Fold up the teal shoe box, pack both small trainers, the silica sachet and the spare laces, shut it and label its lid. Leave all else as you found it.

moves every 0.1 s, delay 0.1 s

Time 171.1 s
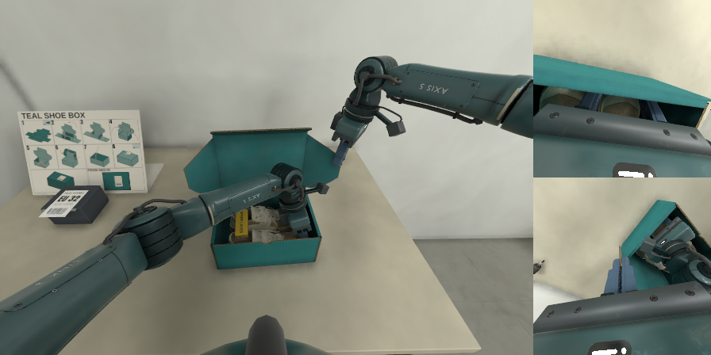C539 R548584367488599504443497418002e598528303 L530635347528595491508488401054e456575306 E500539

L500487499
L500483500499500500506
L500482500
L499482500501500500500
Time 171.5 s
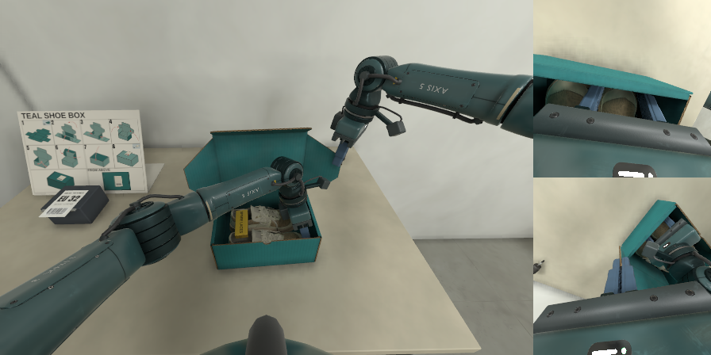C539 R548584367488599504443496418002e598528303 L530630347528595490508487401054e455573307 E500539

L496482500502500501500
L493482500503500502500
L492483500504501503500
L494490500
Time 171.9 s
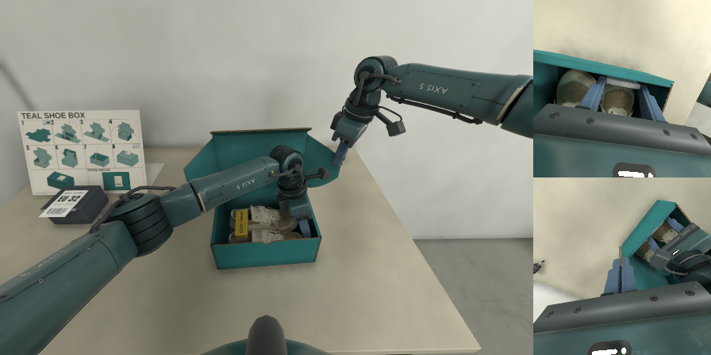C539 R548584367488599504443496418002e598528303 L528622347526596493508491401054e452570308 E500539

L498496500501500501500
hold
hold
hold
hold
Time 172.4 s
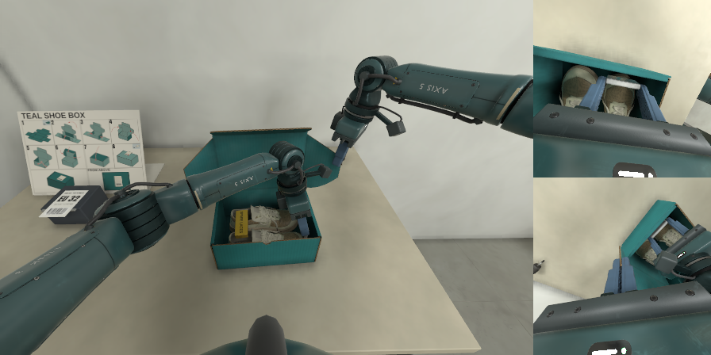C539 R548584367488599504443496418002e598528303 L527620347525597495508493401054e450569309 E500539

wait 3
L496495500501506501500
L491489499503512502500
L487484499504517503500
L485483499505521504500
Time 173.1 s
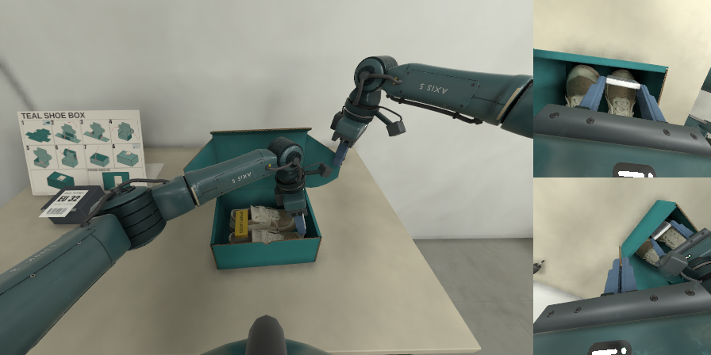C539 R548584367488599504443496418002e598528303 L525617347522597495496496400054e449567309 E500539

L484487500505523504500
L484492501505524504500
L485497501505525504500
L486498501505526505500
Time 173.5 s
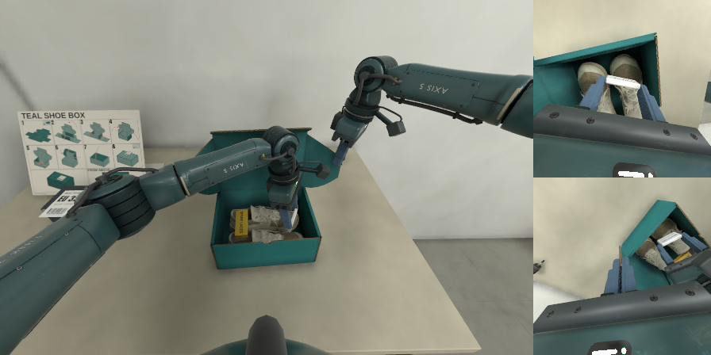C539 R548584367488599504443496418002e598528303 L518612347515599496462502408054e446563311 E500539

L486499501506526505500
L485500502506526504500
L485500502506526504500
L486499502506526505500
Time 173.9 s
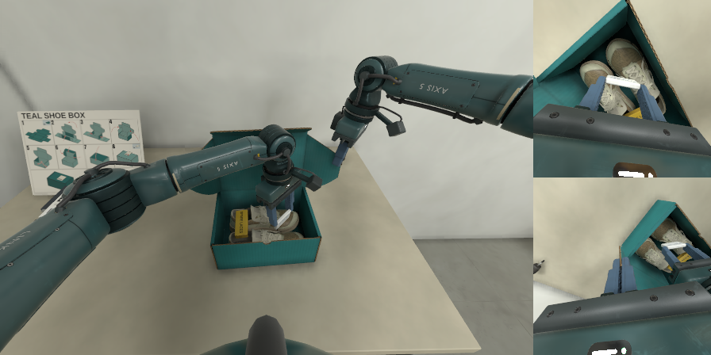C539 R548584367488599504443496418002e598528303 L512612348507600499429505430054e442560312 E500539

L486499502506526505500
L487499502505526504500
L487499502505526504500
L487499502505525504500
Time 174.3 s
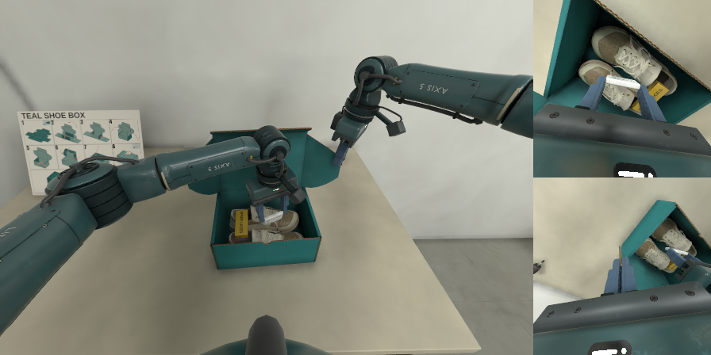C539 R548584367488599504443496418002e598528303 L506612349502600506407504463054e438558312 E500539

L489499502505521504500
L492499502504516503500
L496500501502508501500
hold
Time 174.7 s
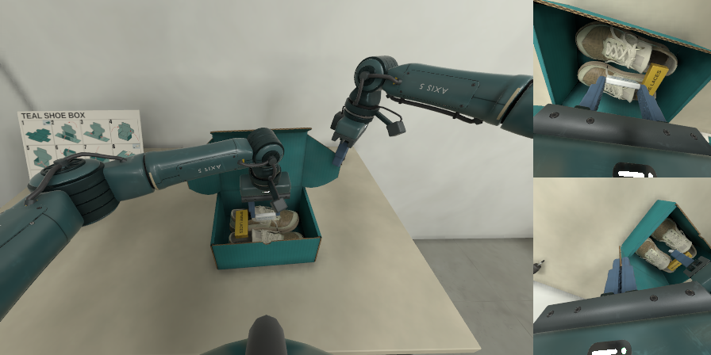C539 R548584367488599504443496418002e598528303 L501611349499599512400500491054e434556312 E500539

L500500500500500500500
hold
L500501500
L501510501
L502520503
L503525505
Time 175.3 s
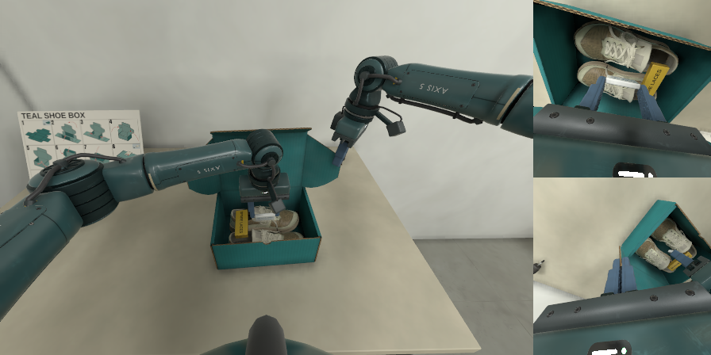C539 R548584367488599504443496418002e598528303 L501613350499599512400500492054e433556311 E500539

L502526505
L501526504
L500524503
L500519502
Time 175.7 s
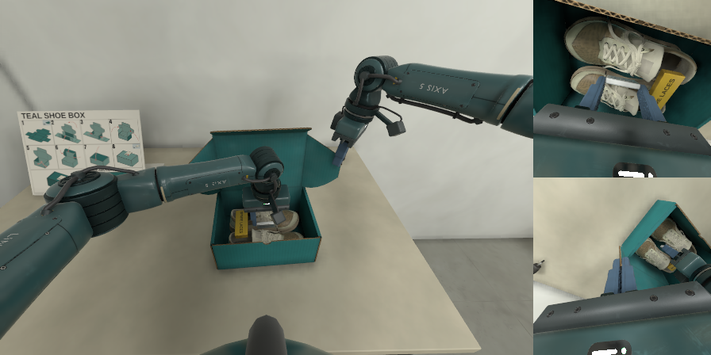C539 R548584367488599504443496418002e598528303 L502624352499599512400500492054e436562311 E500539

L500514501
L500511501
L500510501
L500506500
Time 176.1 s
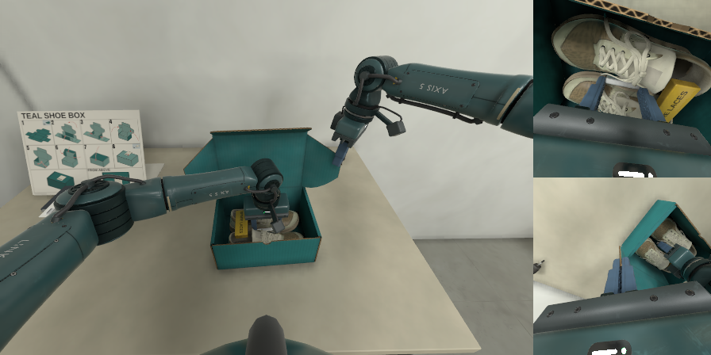C539 R548584367488599504443496418002e598528303 L502631352499599512400500492054e437565310 E500539

hold
hold
L499500500500500500510
L500500500500500500508
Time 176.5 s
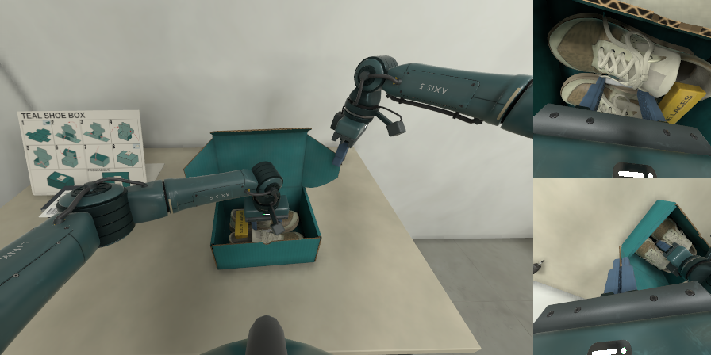C539 R548584367488599504443496418002e598528303 L502633352499599512400500492054e438566310 E500539

L500500500
hold
hold
hold
L500493499
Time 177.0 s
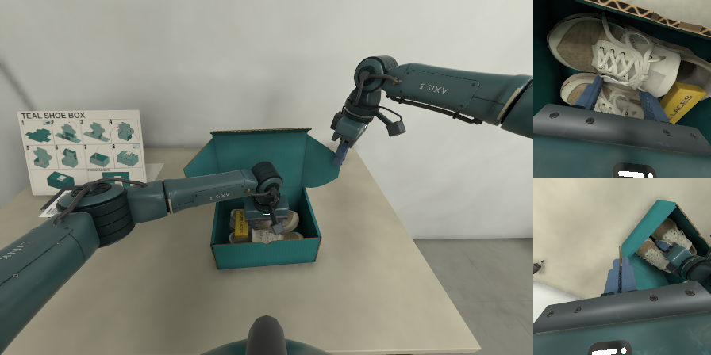C539 R548584367488599504443496418002e598528303 L502633352499599512400500492062e437566310 E500539

L500481498
L500472496
L500468495
L499464494
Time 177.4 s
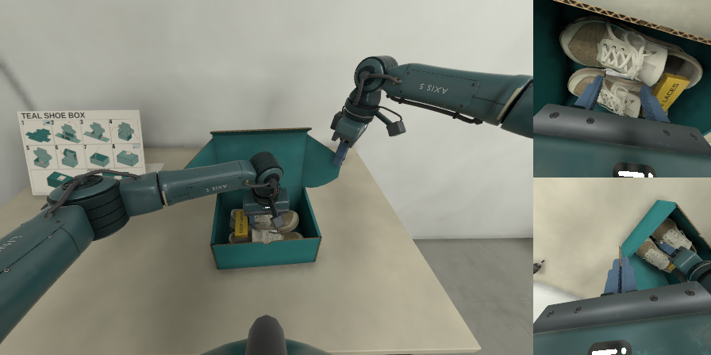C539 R548584367488599504443496418002e598528303 L502624351499599513400501492062e436562310 E500539

L496458492500501500500
L487460486500502500500
L473469478500504500500
L461477473500505500500
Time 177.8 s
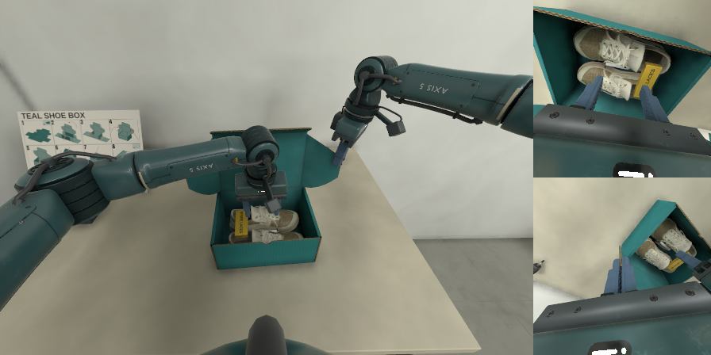C539 R548584367488599504443496418002e598528303 L498607346500599513400501494062e430555311 E500539

L455480471500506500500
L453479474500509500500
L452476480499512500500
L453471489499514500500
